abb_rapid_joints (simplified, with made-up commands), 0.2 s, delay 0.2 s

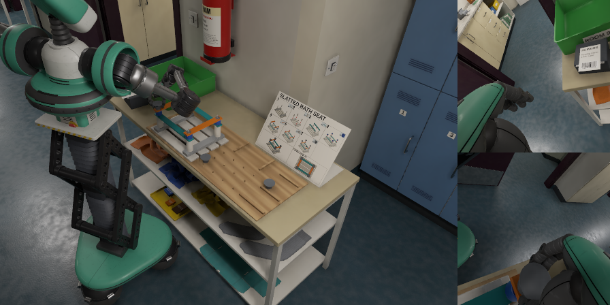R joints 35 39 -51 91 84 -73 -69, 401 -104 174, -1 0 -100, -20 98 0, 28, tips 15 24 124, 23 69 125, 6 67 124, -10 41 57, -21 40 52. L joints 28 121 -54 138 59 -26 54, 329 377 331, 0 0 -100, -100 -1 0, 96, tips 15 12 123, 21 -106 124, 4 -106 125, -13 -107 122, -28 -104 102. Torso joints 420. Base. Camera -978 -984 1220, 72 26 -65, 35 -94 2
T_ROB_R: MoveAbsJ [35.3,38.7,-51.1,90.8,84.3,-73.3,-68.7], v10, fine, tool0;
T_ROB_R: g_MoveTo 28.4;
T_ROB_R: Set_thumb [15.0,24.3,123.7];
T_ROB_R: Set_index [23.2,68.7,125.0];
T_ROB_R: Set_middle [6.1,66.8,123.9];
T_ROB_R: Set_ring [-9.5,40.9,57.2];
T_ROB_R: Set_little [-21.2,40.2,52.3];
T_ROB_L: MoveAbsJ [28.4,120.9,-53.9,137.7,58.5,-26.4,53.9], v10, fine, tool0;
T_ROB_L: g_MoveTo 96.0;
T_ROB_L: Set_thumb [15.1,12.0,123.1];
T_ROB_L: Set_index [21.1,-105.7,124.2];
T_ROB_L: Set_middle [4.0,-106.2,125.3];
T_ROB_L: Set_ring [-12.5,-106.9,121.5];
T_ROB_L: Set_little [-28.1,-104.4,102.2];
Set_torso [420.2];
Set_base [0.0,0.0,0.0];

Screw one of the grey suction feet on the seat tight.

T_ROB_R: MoveAbsJ [18.4,44.4,-43.3,111.6,47.3,-55.2,-5.1], v500, fine, tool0;
T_ROB_R: g_MoveTo 13.7;
T_ROB_R: Set_thumb [16.2,42.0,119.6];
T_ROB_R: Set_index [22.1,60.8,123.5];
T_ROB_R: Set_middle [6.0,62.7,122.7];
T_ROB_R: Set_ring [-10.5,42.1,55.9];
T_ROB_R: Set_little [-21.0,40.8,51.7];
T_ROB_L: MoveAbsJ [28.3,121.0,-53.7,137.7,59.0,-26.4,53.6], v10, fine, tool0;
Set_torso [419.1];
Set_base [0.1,0.0,0.0];
